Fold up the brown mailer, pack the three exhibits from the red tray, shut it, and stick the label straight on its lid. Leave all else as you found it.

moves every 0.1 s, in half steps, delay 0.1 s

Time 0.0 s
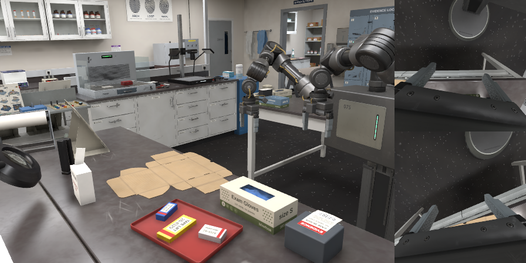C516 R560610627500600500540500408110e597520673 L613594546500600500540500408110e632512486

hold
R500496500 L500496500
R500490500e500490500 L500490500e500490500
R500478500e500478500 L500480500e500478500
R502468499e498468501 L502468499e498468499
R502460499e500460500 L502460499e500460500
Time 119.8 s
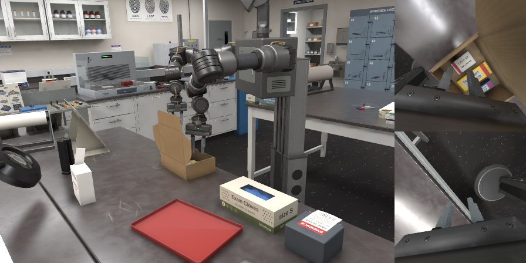C516 R467617686500600500597500524034e472521741 L494622580492599489403495525034e505522536

L510488497508464498500
L507488496508462498500
L507488494506462498500
L507488496506464498500
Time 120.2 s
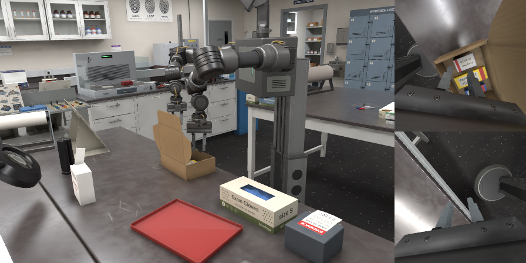C516 R467617686500600500597500524034e472521741 L496619579496600492400495498034e507520533

L510488497506462498500
L510488497506462498500
L510488497506462498500
L511490495506464500500
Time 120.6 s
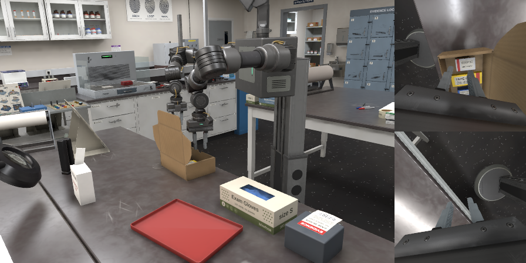C516 R467616686500600500597500524034e472521741 L497616579498600495404497471034e509519530

L511490495508464500500
L509490495508466498500
L506494498504476499500e507490489
hold
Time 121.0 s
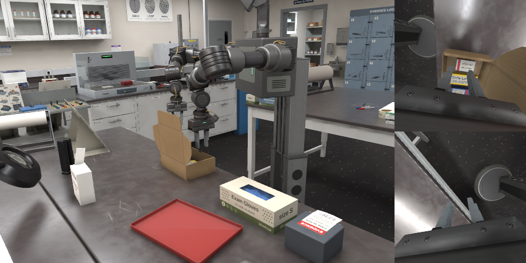C516 R467616686500600500597500524034e472521741 L499614578500600500415500448034e513519525

hold
hold
hold
B500500504
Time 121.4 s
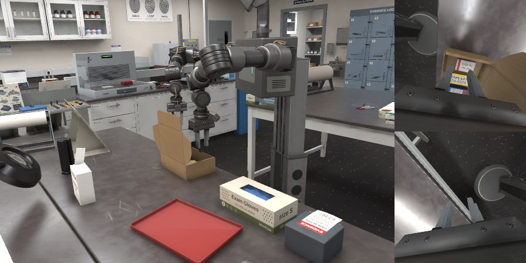C516 R467617686500600500597500524034e472521741 L499614578500600500417500444034e513518525

B500500517
L502500499 B500500536
R501498496 L503500495 B500500552
R500498492 B500500562
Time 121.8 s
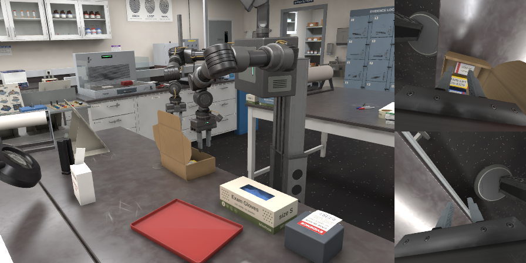C516 R465617681500600500596500529034e468521735 L503614574500600500420500440034e519518522

B500500565
B500500562
B500500552
B500500537
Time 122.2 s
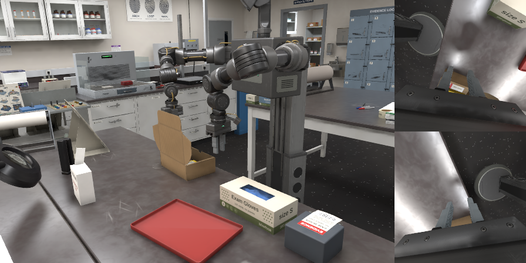C516 R462616656500600500589500546034e454521710 L519614558500600500432500427034e543518510

R500500506 B500500518
L497498505
R499502504
hold
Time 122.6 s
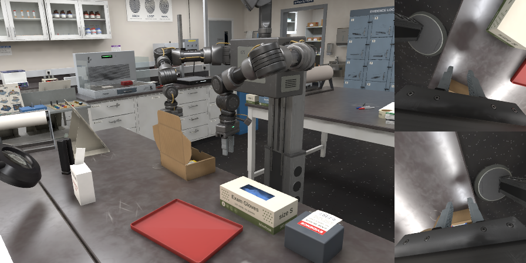C516 R462616647500600500585500552034e450521701 L525614553500600500437500422034e553518507

R501500502
hold
hold
L500500500
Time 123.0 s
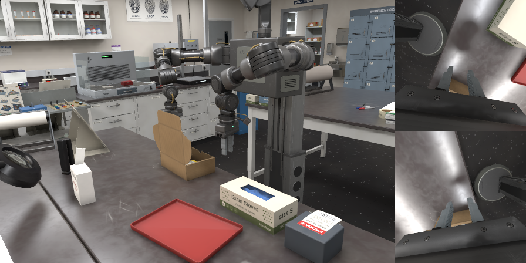C516 R462616648500600500586500552034e451521701 L525614554500600500437500422034e553518507

hold
hold
hold
R495468470500500500466 L467468495507508502500
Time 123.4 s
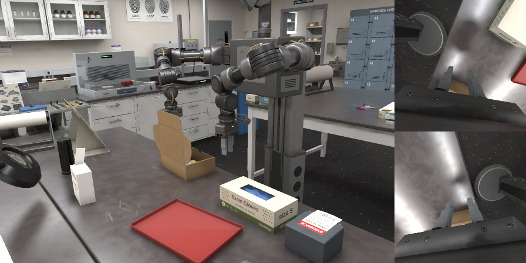C516 R462616648500600500586500552034e451521701 L525614554500600500437500422034e553518507

R489434441e502444449 L434438488514516506500
R485412423493498496500e505422455 L416420483519522509500
R486412425487498491500e506432479 L418422483519522507500
R487410429482498489500 L413426482517522508500
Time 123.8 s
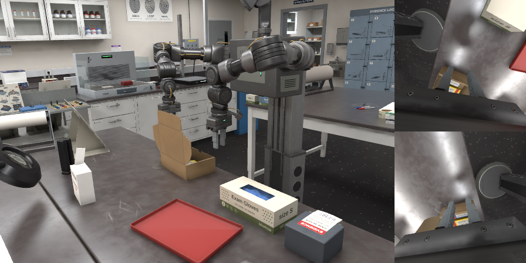C516 R460606639501600498585500552019e451512694 L514604552497600508430504429034e555512506

R486412431480498487500 L406434484517522508500
R485414427479498485500 L398460478517520508500
R487418420479496485500 L400484473514516506500e459498531
R490422411479496485500 L436502475507510504500e469500524
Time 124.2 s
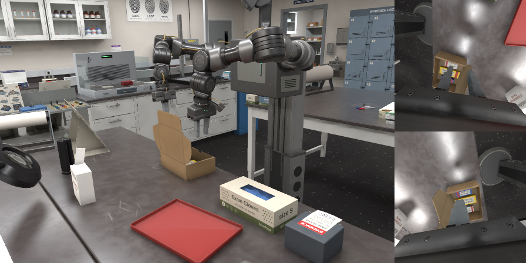C516 R457588624509598485585500553000e452503693 L496591548494598521420508441034e553506508

R492426404480498487500 L475502487
R498436402482498489500
R506448400485498492500 L504498501
R514472398e519490417
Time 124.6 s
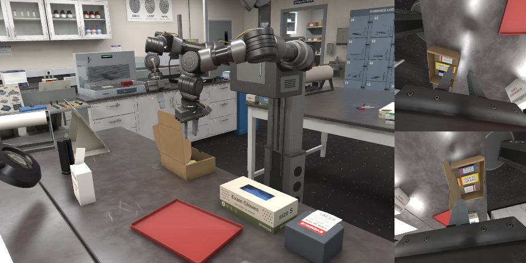C516 R455573605519594473583499555000e454499685 L487591545494597525417509445034e549506512

R518492399e525492409
R514502433
R506502471
hold
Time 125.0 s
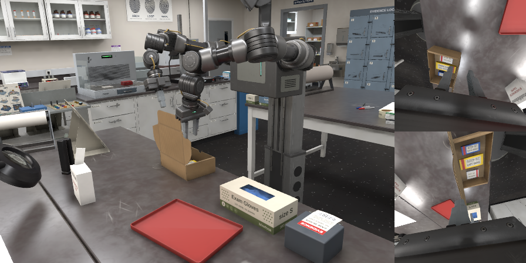C516 R458569586521593470583499556000e459498668 L487591545494597525417509445034e549506512

hold
hold
hold
hold
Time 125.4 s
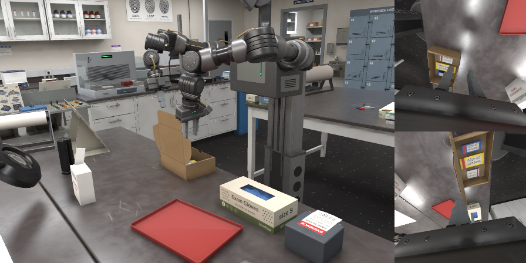C516 R458569586521593469583500556000e459498668 L487591545494597524417508445034e549506512

R501500496 L501502496
hold
hold
hold
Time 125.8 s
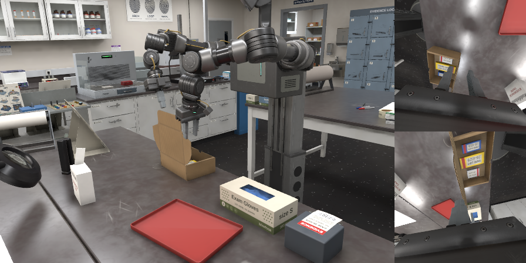C516 R458570586521593469583500556000e459498668 L487591544494597525417509445034e549506512

R499512504498500501500
R499524504
R499528502
R501520502
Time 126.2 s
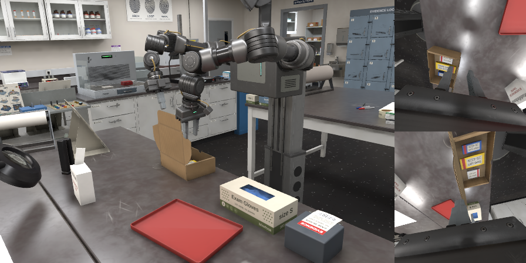C516 R458572587521593469583500556000e458499669 L487591545494597524417509445034e549506512

R513512509
R528508517
R538512524
R544518529
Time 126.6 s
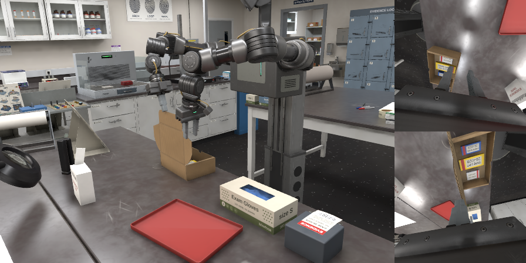C516 R460574588521593468583501556000e457501671 L487591545494597524417509445034e549506512

R550526533
R554534534
R549544531
R541552525
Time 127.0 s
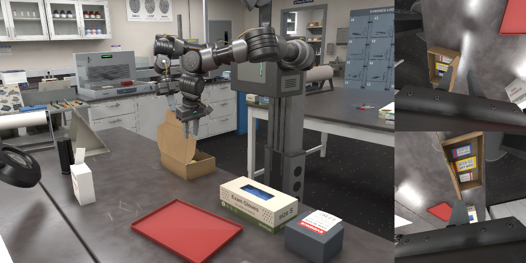C516 R470576595520593468583501555000e454504678 L488591545494597524417508445034e549506512

R530562518e493534511
R520566511e493536506
R512556507e495532504
R506550505
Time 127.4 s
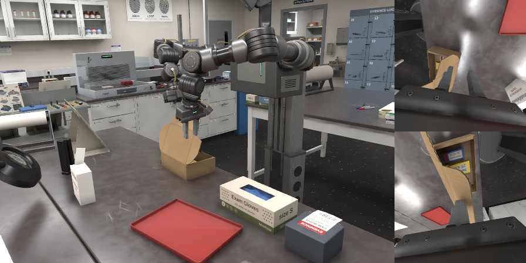C516 R477587599521593469583500556000e453510681 L487591544494597525417509445034e549506512

R500544500
R493540496
R485536492
R488526493
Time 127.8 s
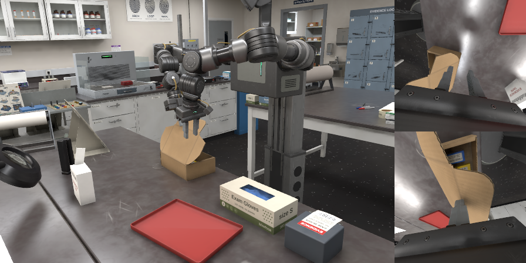C516 R477596599521593468583500556000e453516680 L488591545494597524417508445034e549506512

R512498513 L499502498
R537468541
R527458571
R496466587500500500534
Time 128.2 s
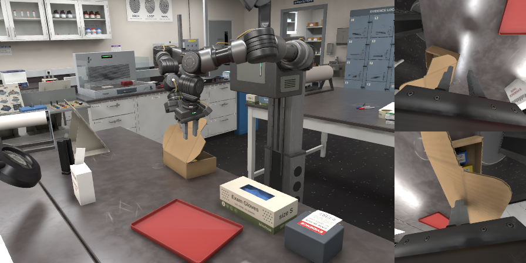C516 R479596601521593469583500556000e452517682 L487592544494597525417509445034e549506511

R467480591504500499500e495478587
R449488588508500498500e500476577
R438494581510500499500
R429494569511500501500
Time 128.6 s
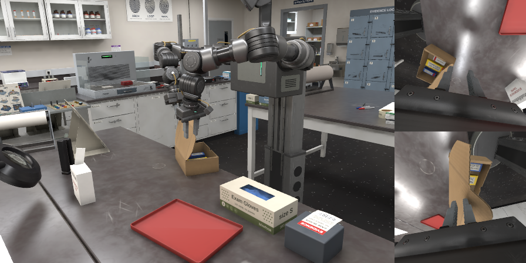C516 R475591619521593470583499555022e451512699 L488591545494597524417508445034e549506511

R420494540511498501500
R409494510511498501500
R405496482511500501500
R406502465511500501500
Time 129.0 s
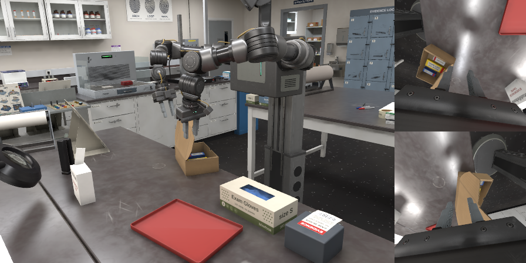C516 R458590629521595477583495556034e451509704 L488591545494597524417508445034e549506511

R410508450511500501500e506486400
R423512444
R453506460505500503500
hold
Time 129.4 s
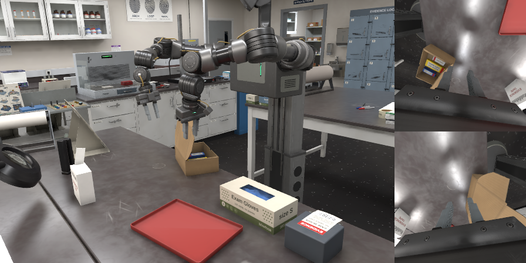C516 R440591620521596483583492555034e452507686 L487592544494597524417509445034e549506511

hold
hold
hold
R499502498
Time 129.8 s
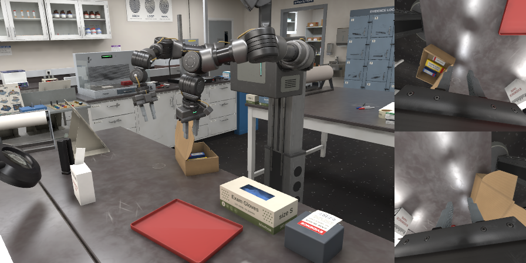C516 R438591619520597484583492555034e453507682 L488591545494597524417508445034e549506511

R499502496
R499502496
hold
hold
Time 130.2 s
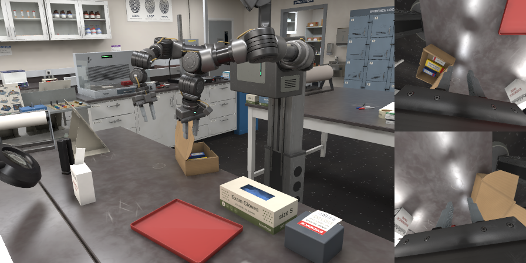C516 R438591618520597484583492555034e453507682 L487591544494597525417509445034e549506511

R501500502
hold
hold
R522464491492502502504 L503500510500506506500
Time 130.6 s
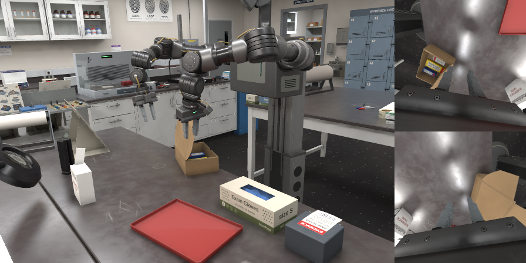C516 R438592618520597484583492555034e453508682 L487591545494597524417509445034e549506511

R544426485485504505500 L506500519497512511500
R557406481475508507500 L510500526494516514500
R564414483469510509500 L512500528492516515500
R575432484465512510500e500494590 L510500526494516514500
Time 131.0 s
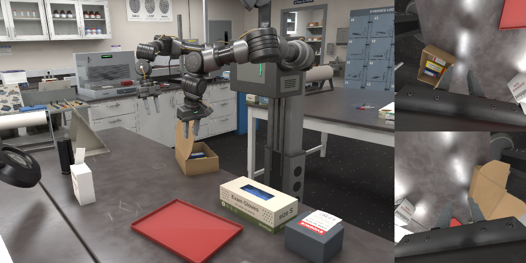C516 R445580615516595475585500553038e452503691 L488592547489597523413502451034e551506510

R583454484465512510500 L507500523496516514500
R593476483464512511500 L506502521494516514500
R597490484464512511500 L509502522494516514500
R602500486464512511500 L509502524494516514500
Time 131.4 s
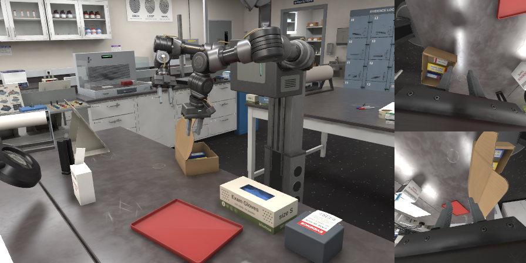C516 R461570612505587451588519543038e452504707 L490592552482596520408491461034e553506508

R601506489464512511500 L509500524494516514500
R597518490464510511500 L507500525494516514500
R587524491465510510500e491556471 L507500523496514514500
R555518494479506506500 L504502513498508509500
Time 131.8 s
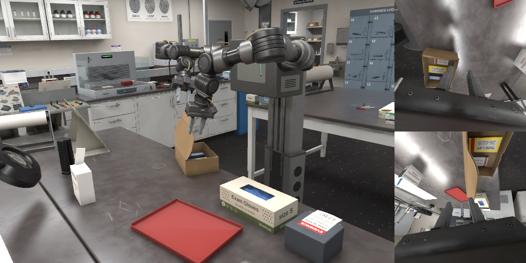C516 R481571610494572431589536529038e451513709 L492592558474595518406480472034e554507507

R520506498
R501500498498500501500
R500500500
hold
